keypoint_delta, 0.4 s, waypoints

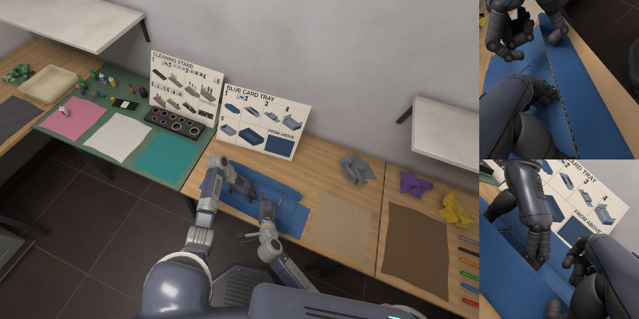R 138 944 316, 2 88 47, 4 -47 88, 28, tips 16 17 106, 17 76 107, 6 44 75, -10 40 66, -22 39 60. L 53 988 380, 2 100 1, -92 2 40, 91, tips 15 6 124, 21 -99 126, 4 -100 125, -12 -100 122, -28 -99 105. Base. Camera 1004, 4 86 50, 100 -5 0

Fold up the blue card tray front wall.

R495500486500502494500498502t499500499i500499500m501500499r500500499l500500500 L502516499509498492481502504t499495502i500500500m499500502r500500500l500499499 B500500500
